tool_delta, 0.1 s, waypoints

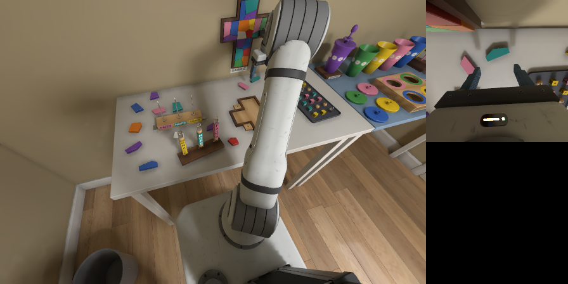R 225 474 727, -4 99 10, 94 0 35, 75. Camera 527, 0 82 57, 100 0 0

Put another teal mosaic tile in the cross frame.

R524503507503502471500
